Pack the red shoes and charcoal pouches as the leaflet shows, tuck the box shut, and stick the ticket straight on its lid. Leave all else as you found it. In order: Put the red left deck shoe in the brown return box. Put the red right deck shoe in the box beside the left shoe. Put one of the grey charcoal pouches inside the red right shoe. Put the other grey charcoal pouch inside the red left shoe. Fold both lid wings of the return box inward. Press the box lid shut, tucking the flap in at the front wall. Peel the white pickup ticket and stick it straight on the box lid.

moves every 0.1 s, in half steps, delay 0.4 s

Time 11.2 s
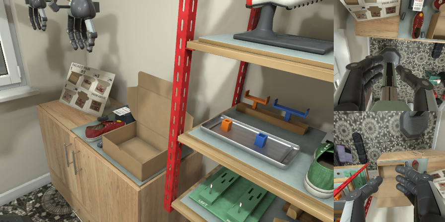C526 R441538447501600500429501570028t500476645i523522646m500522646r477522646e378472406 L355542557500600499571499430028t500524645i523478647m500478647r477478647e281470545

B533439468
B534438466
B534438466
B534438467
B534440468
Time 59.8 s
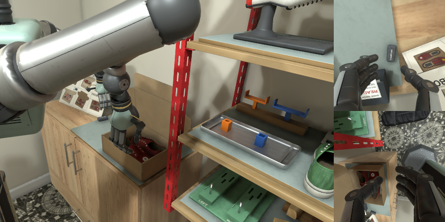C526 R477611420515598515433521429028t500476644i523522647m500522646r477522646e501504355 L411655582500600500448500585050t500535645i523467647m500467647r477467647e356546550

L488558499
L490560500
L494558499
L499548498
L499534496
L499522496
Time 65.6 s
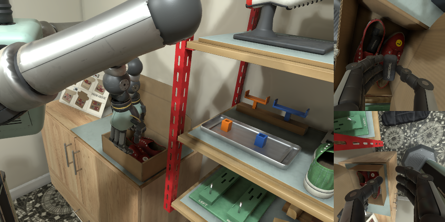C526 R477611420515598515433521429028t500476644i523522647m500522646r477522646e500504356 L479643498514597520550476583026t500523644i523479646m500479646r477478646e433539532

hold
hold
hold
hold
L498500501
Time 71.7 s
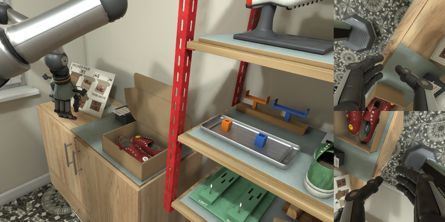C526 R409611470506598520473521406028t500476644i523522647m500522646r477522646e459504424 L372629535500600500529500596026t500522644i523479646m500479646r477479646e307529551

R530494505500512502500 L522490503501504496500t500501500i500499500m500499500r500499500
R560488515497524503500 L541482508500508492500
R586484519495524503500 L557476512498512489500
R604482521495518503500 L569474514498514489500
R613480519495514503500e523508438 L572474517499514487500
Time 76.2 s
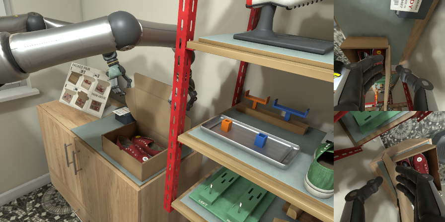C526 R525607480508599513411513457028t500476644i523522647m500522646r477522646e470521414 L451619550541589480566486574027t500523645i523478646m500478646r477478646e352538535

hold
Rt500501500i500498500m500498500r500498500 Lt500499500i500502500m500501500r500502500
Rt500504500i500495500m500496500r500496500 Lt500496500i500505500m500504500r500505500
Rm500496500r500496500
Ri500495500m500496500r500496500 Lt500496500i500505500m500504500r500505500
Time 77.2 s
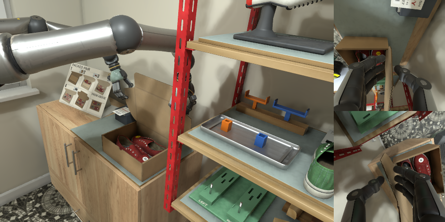C526 R525610480508599513411513457018t500481644i523515647m500517646r477517647e470523414 L452622549541589480566486574017t500518644i523485646m500483646r477485647e353540534

Rt500505500i500495500m500495500r500500499 Lt500496500i500505500m500504500r500505500
Rt500505500i500495500m500495500r500501500 Lt500501500i500505500m500504500r500505500
Rt500500499i500495500m500495500 Li500505500m500504500r500505500
Rt500499500m500495500 Lm500504500
Rt500502500i500499500m500500499r500498500 Lm500504500
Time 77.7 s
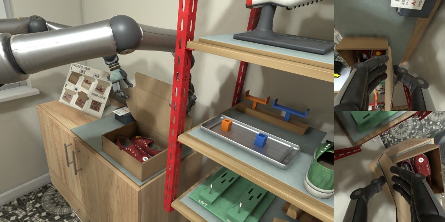C526 R525610480508599513411513457008t500485645i523509647m500511646r477514647e470523414 L452622549541589480566486574008t500514645i523491647m500488646r477491647e353540534

Rt500510497i500497498m500497498r500495498 Lm500504500
Rt500516493i500494497m500494497r500491497 Lt500493498i500504499m500502499r500504499
Rt500519491i500492496m500492497r500489496 Lt500486494i500507496m500505497r500507496
Rt500516492m500491496r500489496 Lt500481491i500510495m500507496r500510495
Rm500489495r500488495 Lt500483492
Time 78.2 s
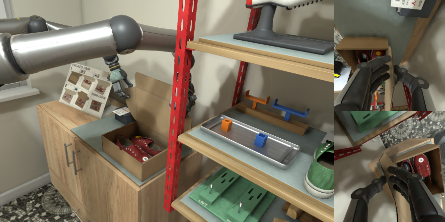C526 R525610480508599513411513457002t500488645i523504646m500507646r477515647e470523414 L452622549541589480566486574004t500516645i523495647m500494646r477496647e353540534

hold
Li500510496
Ri500494497r500489496
Li500510495
L494496499500500500500
hold
R494494499
R495492497
hold
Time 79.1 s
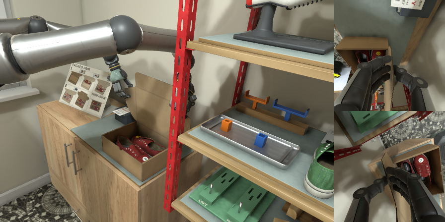C526 R525611480508599513411513456000t500491644i523501645m500507646r477513646e470523414 L453622549541589480566486574000t500513644i523496646m500496645r477497646e354540534

R494492499 L494498499
hold
hold
R493494496502508500500 L491500494498490500500
R489496493502518500500 L487500487499478498500
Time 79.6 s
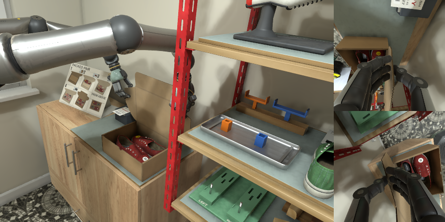C526 R525610480508599513411513456000t500491644i523501645m500507646r477513646e470523414 L452622549541589480566486574000t500513644i523497646m500496645r477497646e353539534

R484496490502526500500 L480500479499470496500
R480496489503530503500 L479500474497462495500e456512528
R478496489505534503500 L482502471495456495500e464516522
R476498490507538504500 L485500468494454492500e467522519
R475498494513538505500 L488502464494452484500e460530519
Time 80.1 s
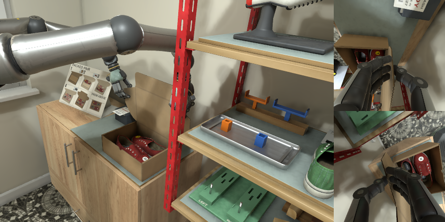C526 R524610479508599513407513465000t500491644i523501645m500507646r477513647e471523411 L451622548544588484558486581000t500513644i523497646m500497645r477497646e347541539

R472498495519538507500 L493502461493454478500
R469498499521538505500 L497500460492454473500i500508497r500511495
R468498503522538503500t500516492i500496498 L502500459493454469500
R467498509522536501500 L508500459497454470500
R469498511523536499500m500492496r500494497 L511500462498454473500
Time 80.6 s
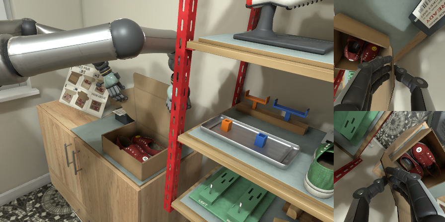C526 R519611477510598520400510502000t500490644i523500644m500506646r477513647e474525399 L448624539557582503513488598000t500513644i523498645m500497645r477496646e334547545

R470500513518536500500t500518491r500497499 L515498463500454473500
R470500513514534501500 L517498465502456476500m500504498r500508496
R473498516510530500500i500493497m500493497r500500501 L518498469502460484500
R475498517506528501500e500498516 L519496472500462492500
R477498517503526503500m500494497r500497498e500494525 L520496478499466496500e563538451
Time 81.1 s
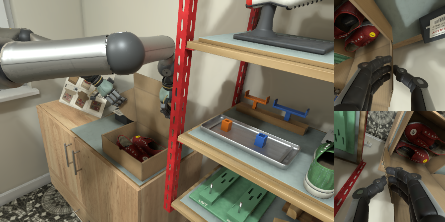C526 R513611477518593532407506536000t500489645i523502644m500504645r477507645e476530385 L449624531568568526471493595000t500513644i523497646m500497644r477498646e333559544

R479498511504522501500 L515498481501474496500i500511495r500505497e552530455
R470504495509516496500 L502506476506482491500e532520471
R462512480513510491500 L489514471513490487500
R458518471518502484500 L481520469518496484500t500483492i500513493r500503498
R457524467524498479500 L478528470524500479500
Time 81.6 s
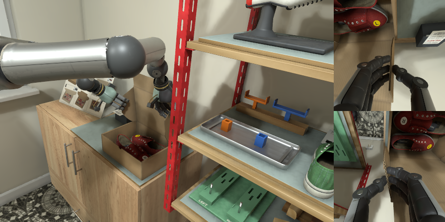C526 R509611481526591531423501563000t500489645i523502645m500504645r477507644e476530387 L454625525560562550437499577000t500513644i523495647m500497644r477500645e346571534

R455532464528498476500 L476536470528502476500
R453538466531498475500 L476542472531502475500
R456540469528496476500 L479542476530502476500
R461538474526496477500m500495498r500499500 L482540479527502480500i500514493r500502499
R466536479524498479500 L485534484523502483500
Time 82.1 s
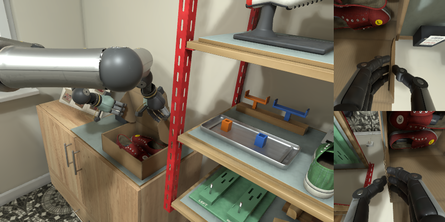C526 R501617473542579545426501568000t500489645i523503645m500504645r477506644e474538369 L449631518566541563432498573000t500513644i523494647m500497644r477500644e352565531

R473530483519498482500 L489530487520502484500
R480520489511498488500i500491496r500498499 L494518492515502489500
R486510497506498493500 L499510494
R490504500503496497500
L500500498504500501500
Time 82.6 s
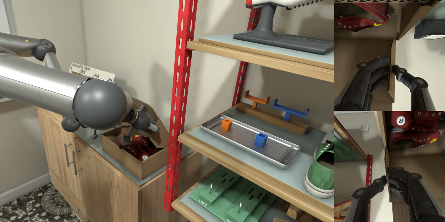C526 R494627465556558559427501568000t500489645i523503645m500504645r477506644e469548353 L445641514572513569431496573000t500513644i523495647m500497644r477500645e367564516

hold
R491500502500498498500
hold
Li500515493r500501500
Rt500514493i500493497m500496498
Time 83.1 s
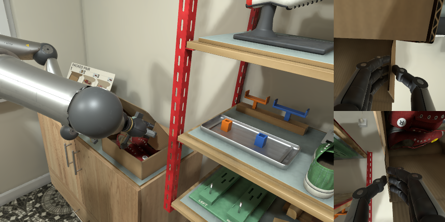C526 R493628465557555561427501568000t500489645i523503645m500504645r477506644e468549352 L445642513572509569431496572000t500513644i523495646m500497644r477500645e368565514

Rt500505498i500498499m500499500r500499500
Rt500499500i500501500m500501500r500501500
hold
Ri500501500m500501500r500502500
Rt500500499i500502500m500502500r500502500
Rt500499499i500503500m500504500r500504500
Rt500497499i500508501m500508501r500506501
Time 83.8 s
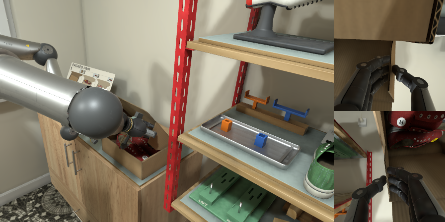C526 R493628465557555561427500568001t500486646i523504645m500505645r477506644e468549353 L445642513572509569431496572000t500513644i523495646m500497644r477500645e368565514

Rt500497499i500509501m500508501r500506502
hold
R497498497i500505501r500503502
R485486484m500502500r500502501
R475474469498498500500t500501501i500500501m500499501r500500501
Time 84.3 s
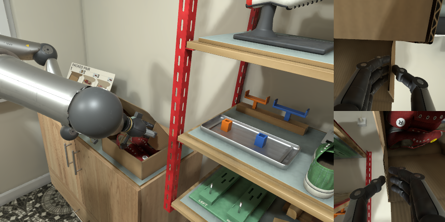C526 R492628465557555562426501567012t500482645i523510646m500512646r477512645e468550353 L445642513572509569431496572000t500513644i523495646m500497644r477500645e368565514

R471462452494492499500t500504500i500496500m500496500r500496500
R472452436487484495500i500495500
R484436422478470489500t500505500i500495500m500495500r500495500
R497424417471458485500t500505500i500495500m500495500r500495500e405492391
R505414429468454478500t500505500i500495500m500495500
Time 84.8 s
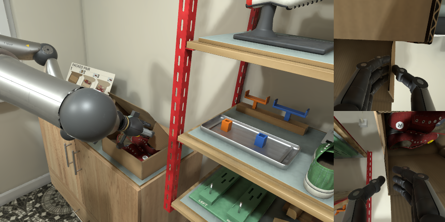C526 R488623459555556562424503565014t500482645i523514647m500514647r477514647e464548344 L445642513572509569431496572000t500513644i523495646m500497644r477500645e368565514

R509408453470452472500t500505500i500495500m500495500r500495500
R515408489474452465500t500505500i500496500m500496500r500496500
R517408525479454458500t500505500
R511412556485456453500t500502499i500498499m500498499
R505418580489458450500t500508496i500495498m500494497r500496498 Li500516492r500501500
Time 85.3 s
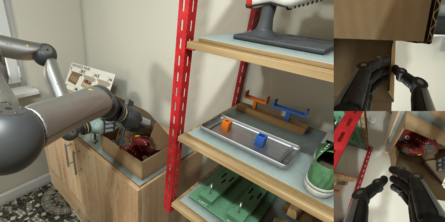C526 R487603440542563565409530530000t500489645i523507647m500507647r477507647e443545320 L444642513572509569431495572000t500513644i523495646m500497644r477500645e368565514

R496430594494462447500t500504498i500498499m500496498r500498499
R483446597497464446500m500496499
R467466595501464447500
R450486589504462448500m500496499
R428510575508462449500t500503499
